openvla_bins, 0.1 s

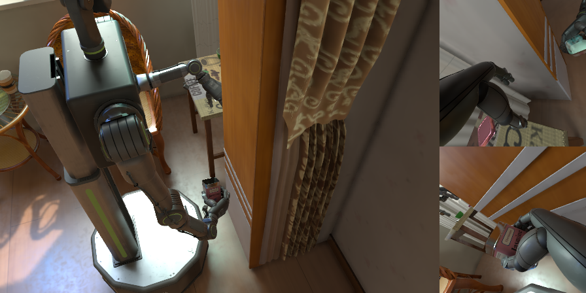R -35 217 1768, -38 -51 77, 93 -21 31, 67, tips 18 13 148, 25 98 149, 5 98 149, -15 98 145, -33 97 130. L 1 -190 1839, 21 61 76, -77 -38 52, 100, tips 18 3 148, 28 -115 149, 8 -115 149, -12 -48 79, -25 -46 70. Camera 1950, -4 -65 -76

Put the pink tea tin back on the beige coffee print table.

128 128 128 128 128 128 117 128 128 128 128 128 128 128 128 128 128 128 128 128 128 128 118 143 123 124 136 133 224 128 128 128 128 128 128 128 128 128 128 128 128 128 128 128
